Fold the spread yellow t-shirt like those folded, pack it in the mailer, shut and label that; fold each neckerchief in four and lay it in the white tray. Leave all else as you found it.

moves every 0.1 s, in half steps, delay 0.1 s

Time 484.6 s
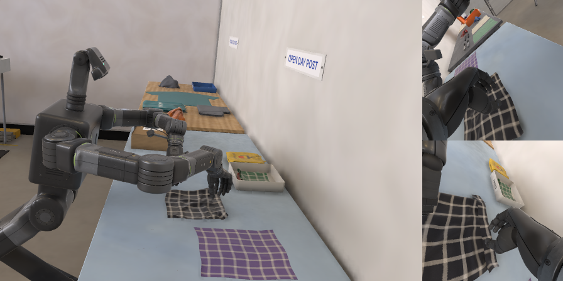C516 R514656592504600508541491591022t515528624i521565625m504565625r487566622l472568610e466604497 L469651600501600493490507599030t515476624i521431625m504431625r488431622l472428609e435613696

hold
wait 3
L498498498
R500498498 L498498496
hold
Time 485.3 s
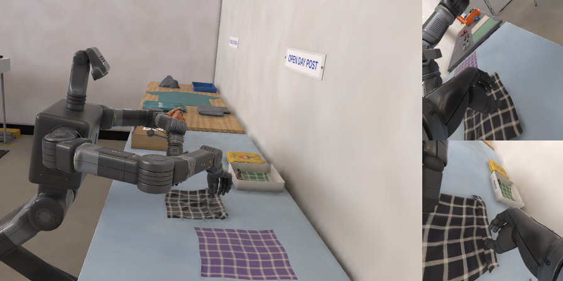C516 R514656592504600508541491591022t515528624i521565625m504565625r487566622l472568610e466604497 L469651600501600493490507599030t515476624i521431625m504431625r488431622l472428609e435613697

hold
hold
R491500507498492500500t500497500i500503500m500503500r500503500l501503500 L500504498t500502500i500497500m500497500r500497500l500497500
R483502513496484500500t500491500i500509500m500509500r500509500l501508500 L502514498502502500500t500507500i500492500m500492500r500492500l500492500
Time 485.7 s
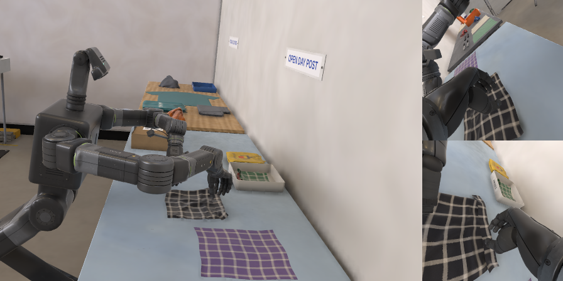C516 R514656591504600508541491591022t515528624i521565625m504566625r487566622l472568610e466604497 L469651599501600493490507599031t515476624i521431625m504431625r488430622l472428609e435613696

R476506520494476501500t500486500i500514500m500514500r500514500l500513500 L502526496504502500500
R476512522494472501500t500484500i500516500m500516500r500516500l500515500 L502532496506502501500
R476516524492468503500t500483500i500517500m500517500r500517500l501513499 L503534494508502501500
R478518522492468503500t500485500i500515500m500515500r500515500l501511498 L503534494
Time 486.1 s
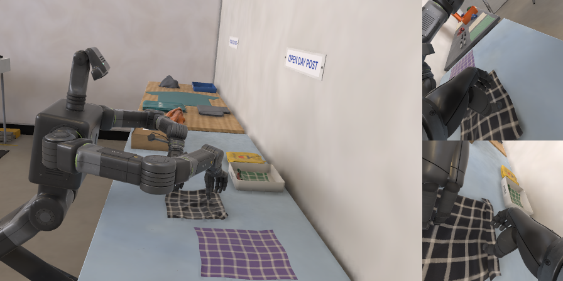C516 R510658595502600504525495597055t515512624i521582625m504582625r487583622l472585610e467606501 L470657599500600496491504600045t515483624i521423625m504423625r488423622l472421609e437615695

R480520518494470501500t500490500i500509500m500509500l500507498 L501534494506500501500
R483524515496474502500l499506498 L500536496504500500500
R487526513498480500500 L498536496
R489530509498484500500e504516520 L498534496
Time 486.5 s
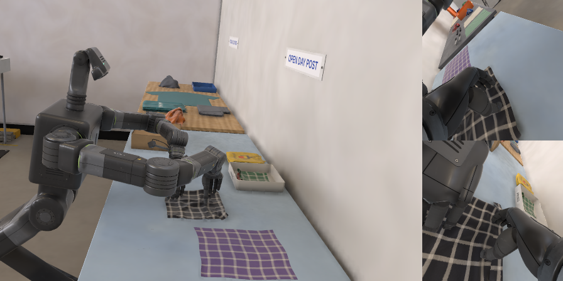C516 R506663599500600500505500600079t515500624i521594625m504594625r487595622l472595607e469609507 L470664598500600500492500600045t515483624i521423625m504423625r488423622l472421609e438617693

R491528507500488500500e503514514 L498528498
R494520503500492500500 L498520498
hold
hold
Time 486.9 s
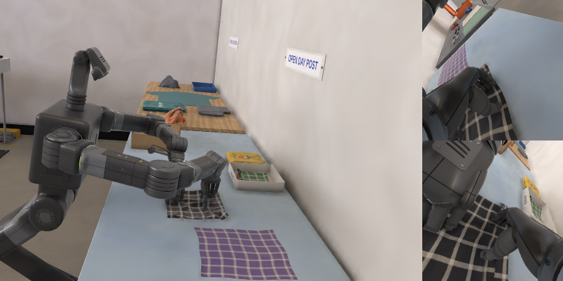C516 R505668600500600500497500600080t515499624i521594625m504594625r487595622l472596607e470612510 L470669598500600499492501600045t515483624i521424625m504423625r488423622l472421609e438620692

hold
R508500501500502498500
R516500501500504496500
R524500502500506496500
R530500503501508494500 Lt499500500
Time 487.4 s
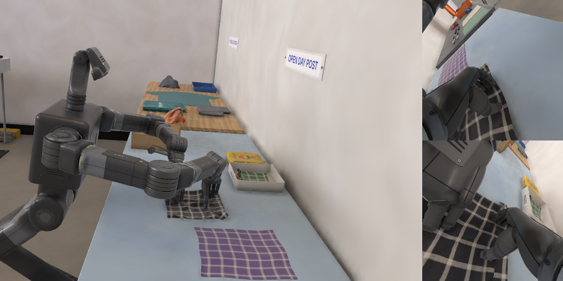C516 R507669601501600500499500600080t515499624i521594625m504594625r487595622l472596607e470613510 L470669598500600500492500600045t515483624i521424625m504423625r488423622l472421609e438620692

R534500503501510492500
R534498503499510492500
R534496503499508492500
R534496503499508492500 Lt499499500i500499500
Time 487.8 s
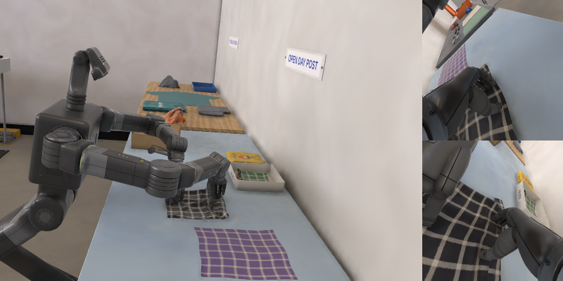C516 R513669601505600500505500600080t515499624i521594625m504594625r487595622l472596607e470613513 L470669598500600500492500600045t515484624i521424625m504423625r488423622l472421609e438620692

R534498503501508492500
R534498503501508492500
R534498503499508492500e502492518 Li500498501
R534496503499510492500
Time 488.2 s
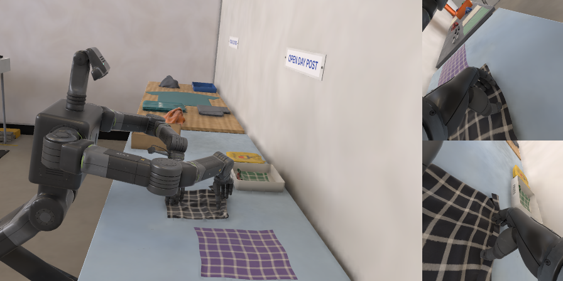C516 R521669602510599499510500599080t515499624i521594625m504594625r487595622l472596607e471613516 L470669598500600500492500600045t515483624i521424625m504423625r488423622l472421609e438620692

R536496503499508492500 Lt500499500
R538498503499508492500
R540498501499506492500 Lt501500500
R538496503499506494500
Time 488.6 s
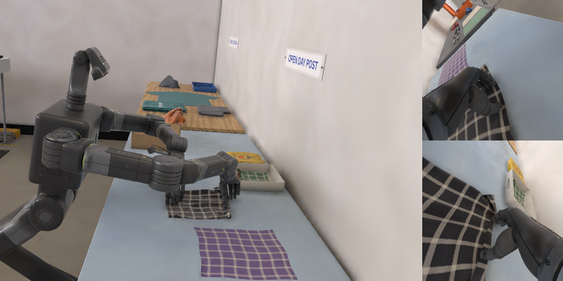C516 R528669603515599497516500599080t515499624i521594625m504594625r487595622l472596607e471612520 L470669598500600499492501600045t514483624i521423626m504423625r488423622l472421609e438620692

R534496501499506494500
R526494502501506494500 Lt501501500i500498500
R520486500501504494500
R512478501
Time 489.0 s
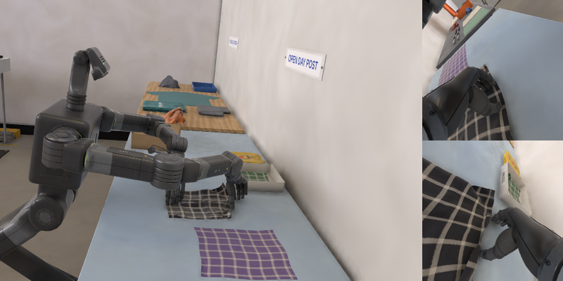C516 R536668604519598496520500598080t515499624i521594625m504594625r487595622l472596607e471612525 L470669598500600499492501600045t515483624i521423626m504423625r488423622l472421609e438620692

R506472499
R502476498
R500482498500502500500
hold
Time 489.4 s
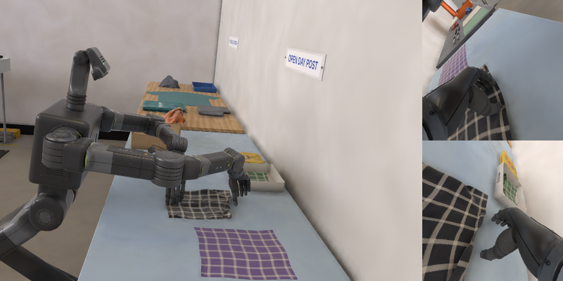C516 R538664604520598496521500598080t515499624i521594625m504594625r487595622l472596607e472610526 L470669598500600499492501600045t515483624i521423626m504423625r488423622l472421609e438620692

hold
hold
hold
R491492491500498502500t500503500i500498500m500497500r500498500l500498501
R483484483502496504500t500508500i500492500m500492500r500493500l500493502
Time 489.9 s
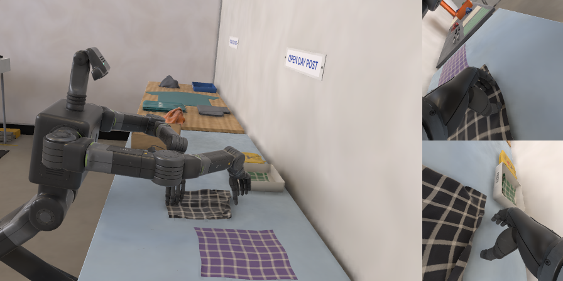C516 R538663604520598495522500598079t515499624i521594625m504594625r487595622l472596607e472610526 L470669598500600499492501600045t515483624i521423626m504423625r488423622l472421609e438620692

R476476474501494506500t500512500i500488500m500488500r500489500l500489502e499486468 Li500499499
R471476469501492508500t500512500i500489500m500488500r500489500l500489501e497486464
R469480465501492510500t500501500i500499500m500498500l500495500e497490464 Lt500500501
R467486465503492510500t500504500i500498500m500499500r500493500l500495500 Li500500501
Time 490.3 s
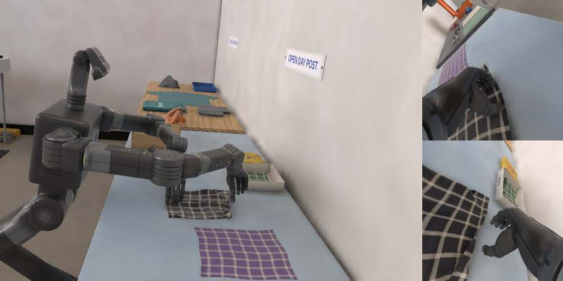C516 R533660599516599497517500599054t515512624i521582626m504581625r487583622l472583609e471608520 L470669598500600500492501600046t515483624i521422625m504423625r488423622l472421609e438620692

R465494465503494510500t500501500i500497500m500497500r500498500l500497500 Li500501501
R463500465503494508500t500504500i500495500m500495500r500497500
R461506465503494508500t500501500i500499500m500499500
R459508464501492508500t500507500i500497500m500499500
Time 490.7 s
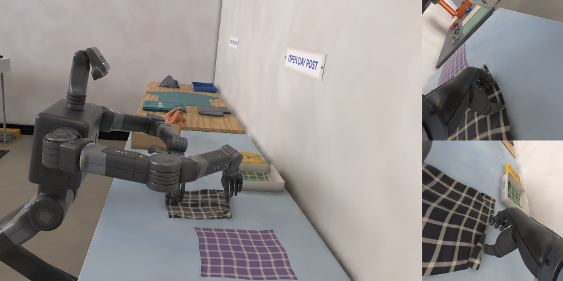C516 R526659592510600499513499599050t515514624i521579626m504578625r487578622l472579609e470608511 L470669598500600500492500600046t515483625i521423626m504423625r488423622l472421609e438620692

R461512467501492508500t500502500i500498500m500499500 Lt500500499
R467516469501494508500t500503500i500497500m500498500 L498504502
R472526476503496506500t500499500i500499500
R476534480 Li500501500
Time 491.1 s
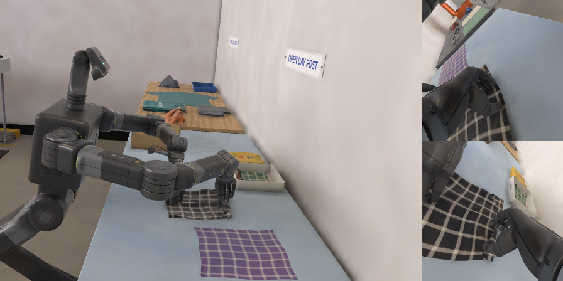C516 R519662586505600501508499600044t515517625i521576626m504577625r487578622l472579609e468611503 L470669598500600499492501600046t515483624i521423626m504423625r488423622l472421609e438620692

R487534487502500500500e493514485
R501526492500502498500
R524512498500502498500
R542506502500504496500
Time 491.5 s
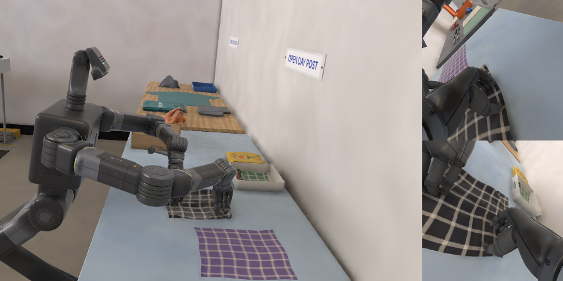C516 R518668583505600502508498600045t515516625i521576626m504577625r487578622l472579609e466613499 L470669598500600499492501600046t515484624i521423625m504423625r488423622l472421609e438620692

R552500502499504494500
R550500502499504492500
R548498502499504490500
R548498502499506490500
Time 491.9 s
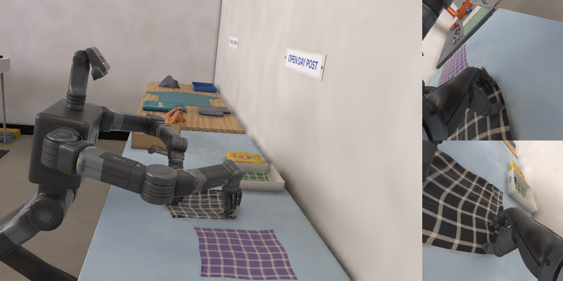C516 R528669584508600502511498599045t516516625i521576626m504577625r487578622l472579609e468615505 L470669598500600499492501600046t515483624i521423625m504423625r488423622l472421609e438620692

R552498502499506490500
R554498503499506490500t498501500 Li500501499
R550498502499504492500 Lt501500500
R542494504499504492500t499500500 Lt501500501i500501500
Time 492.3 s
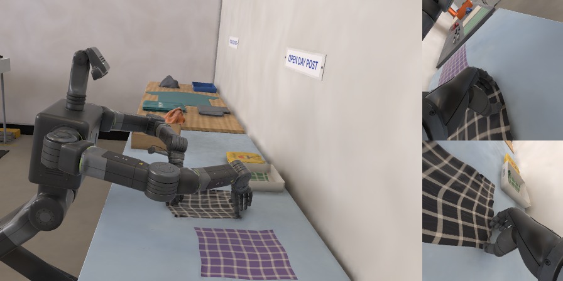C516 R539669584515599500514498599045t515517625i521576626m504577625r487578622l472579609e470615512 L470669598500600499492501600045t515483624i521423625m504423625r488423622l472421609e438620692

R527484510499504494500e507486533
R513472515496502496500 Lt500500501i500500501
R503466516496500500500 Li500499500
R499470514
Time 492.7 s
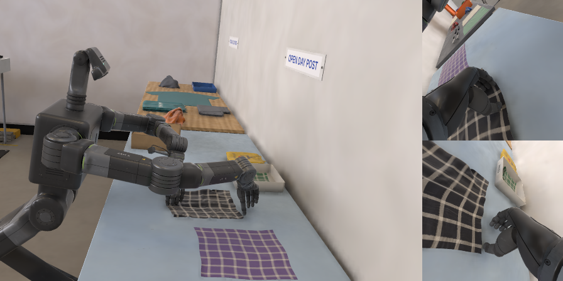C516 R544666587518598498516499599045t515517625i521576626m504577625r487578622l472579609e471613519 L470669598500600500492500600044t515483625i521424625m504423625r488423622l472421609e438620692

R497482508498500500500
R498492504
Lt500501500
hold
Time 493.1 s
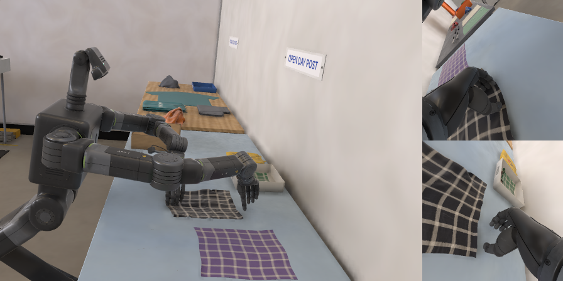C516 R544663588517598497516500599045t515517625i521576626m504577625r487578622l472579609e471611521 L470669598500600500492500600045t515482625i521423625m504423625r488423622l472421609e438620692

hold
R491496507500498502500 Lt500502499
R483494517502494504500
R475494530501490506500
R469494535501486508500
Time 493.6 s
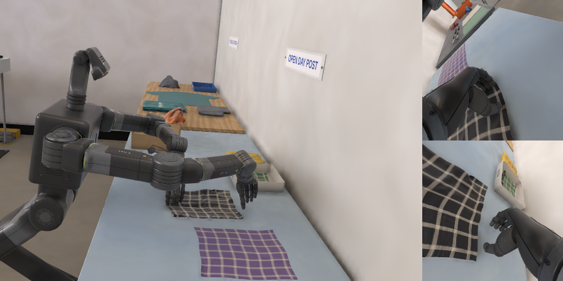C516 R542662590516599498514500599045t515517625i521576626m504577625r487578622l472579609e471611522 L470669598500600500492500600046t515484624i521423625m504423625r488423622l472421609e438620692

R467494539501486510500 Li500500501
R469496533501486510500 Lt501500501
R469498533501486508500 Lm501500501
R471498532499486508500 Lt500499500
